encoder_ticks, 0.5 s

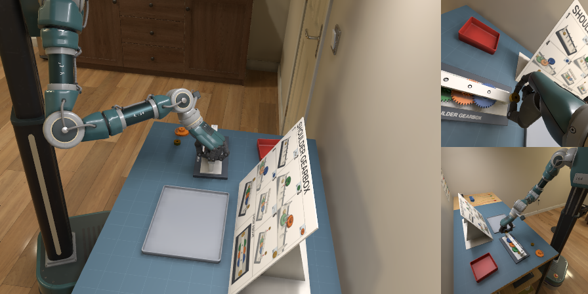R joints -12 30 -1 112 2 -72 50, 429 -333 61, 0 0 -100, 81 -59 0, 8, tips 17 31 106, 19 63 108, 6 45 62, -10 43 56, -22 42 51. Torso joints 826. Base. Camera 85 -1275 801, 30 77 -57, 94 -32 7
1912,2391,2040,3324,2065,1230,2621,8,17,31,106,19,63,108,6,45,62,-10,43,56,-22,42,51,826,0,0,2048

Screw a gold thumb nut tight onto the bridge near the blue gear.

1940,2331,2043,3316,1979,1151,2696,0,20,43,100,20,48,101,6,44,63,-10,44,55,-21,42,51,826,0,0,2048
